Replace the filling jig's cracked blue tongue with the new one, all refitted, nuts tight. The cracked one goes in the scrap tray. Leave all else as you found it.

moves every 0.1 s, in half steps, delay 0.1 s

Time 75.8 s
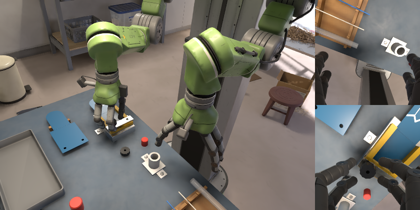C539 R472620385500600500543500590036t519474647i518526646m482526647r482473647e495576456 L525607347500600500412500548126t518574647i518426647m482426647r482574647e575565403

R500500503500622500500
R500500503500622500500
R500500503500622500500
R503498507500622500500
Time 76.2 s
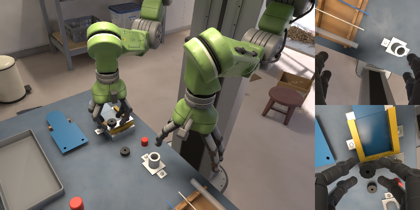C539 R472620385500600500597500523036t519474647i518526646m482526647r482473646e495580455 L525607347500600500412500548126t518574647i518426647m482426647r482574647e575565403

R505498511500622500500e503504507
R509498511500622500500e505498511
R515500511500622500500e505498511
R518502506500622500500e504502508
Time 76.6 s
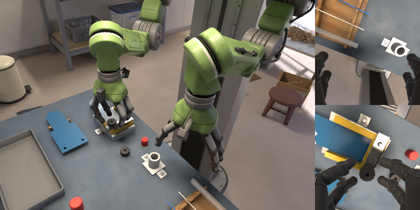C539 R473620387500600500586500448036t519474647i518526646m482526647r482473646e496580456 L525607348500600500412500548126t518574647i518426647m482426647r482574647e575564403

R520502497498622499500e503500502
R514504491498622499500e500502493
R507502487500614500500e497502488
R503500490500574500500
